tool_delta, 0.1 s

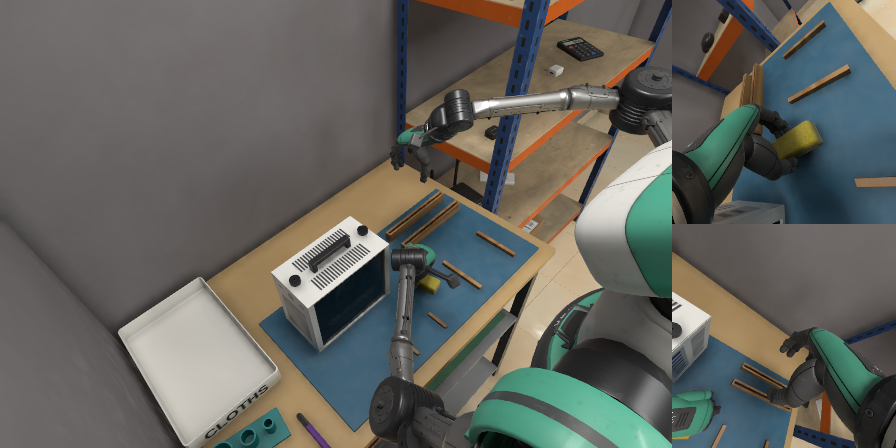R 116 669 799, 1 100 -1, -65 1 76, 62, tips 15 8 124, 24 85 126, 7 85 125, -10 41 66, -22 39 59. L 130 925 673, -12 99 7, -52 0 -85, 35, tips 15 -19 124, 24 -69 125, 6 -70 125, -10 -43 56, -22 -42 51. Base. Camera 957, -7 72 69, 100 10 0

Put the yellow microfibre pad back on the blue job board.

R500500500500500500499t500500500i500500500m500500500r500500500l500500500 L500500500500500500502t500501500i500498500m500498500r500500500l501501501 B500500500
